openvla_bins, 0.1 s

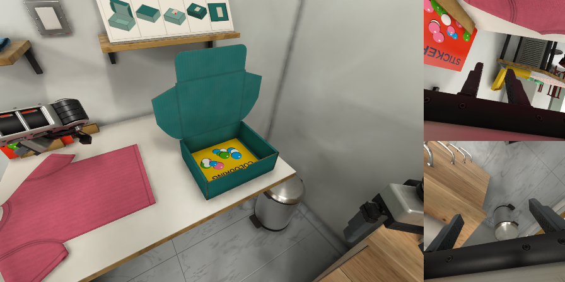R 306 174 313, 0 77 64, -98 -13 16, 110. L -520 11 508, -86 36 35, 3 74 -68, 38. Base. Head 12 40. Camera 1263, 0 -77 -64

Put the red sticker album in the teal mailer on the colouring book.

128 128 128 128 128 128 255 124 129 126 131 123 125 88 128 128 128 128 128
